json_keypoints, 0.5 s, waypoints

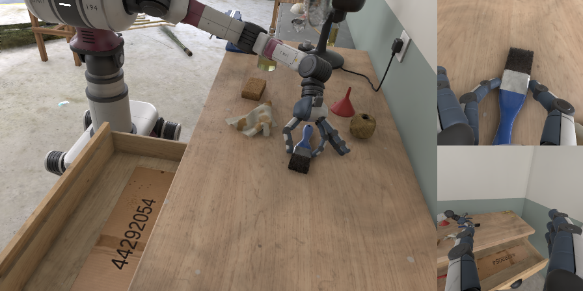R 482 49 1322, 45 89 -7, 89 -43 16, 126, tips 0 -75 145, 23 74 147, 0 74 147, -23 74 147. L 384 753 896, 73 2 -69, 2 -100 -2, 49, tips 0 43 145, 23 -102 129, 0 -24 147, -23 -102 130. Camera 1162 613 1486, -78 -10 -62, -18 98 6
{"right": {"points": [428.2, -58.5, 1330.9, 416.8, 80.0, 1310.4, 546.5, 17.1, 1334.4], "thumb": [0.0, -75.3, 145.1], "index": [23.0, 73.6, 146.7], "middle": [0.0, 73.6, 146.7], "ring": [-23.0, 73.6, 146.7]}, "left": {"points": [297.1, 750.0, 978.7, 384.9, 718.1, 895.9, 383.9, 787.5, 897.1], "thumb": [0.0, 42.7, 144.9], "index": [23.0, -102.5, 129.1], "middle": [0.0, -24.4, 147.3], "ring": [-23.0, -102.3, 129.6]}}

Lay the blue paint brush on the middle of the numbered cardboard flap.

{"right": {"points": [428.4, -58.0, 1330.9, 417.0, 80.5, 1310.4, 546.7, 17.6, 1334.3]}, "left": {"points": [297.2, 749.7, 977.0, 384.6, 727.9, 893.8, 383.9, 777.7, 894.9], "thumb": [0.0, 9.4, 135.8], "index": [23.0, -94.4, 136.1], "middle": [0.0, 17.4, 124.9], "ring": [-23.0, -92.1, 137.3]}}
